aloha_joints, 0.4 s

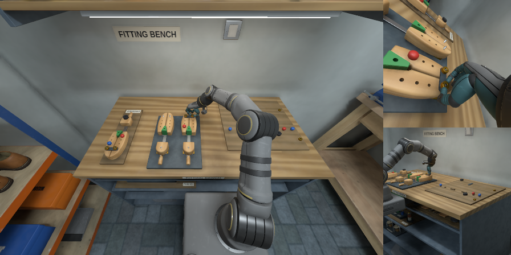R joints 11 45 28 72 15 45 -65, 592 154 61, 0 0 -100, 47 88 0, 7, tips 14 25 91, 15 52 92, 5 37 62. Torso joints 474. Base. Head 0 49. Camera 18 159 622, 65 0 -76, 0 -100 0
[0.200, 0.787, 0.492, 1.265, 0.262, 0.793, -1.140, 0.08, 0.014, 0.025, 0.091, 0.015, 0.052, 0.092, 0.005, 0.037, 0.062, 0.474, 0.000, 0.000, 0.000, 0.001, 0.862]

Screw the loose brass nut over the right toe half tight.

[0.118, 0.660, 0.379, 1.438, 0.274, 0.570, -0.849, 0.03, 0.014, 0.027, 0.089, 0.015, 0.049, 0.090, 0.005, 0.037, 0.059, 0.474, 0.000, 0.000, 0.000, 0.001, 0.862]
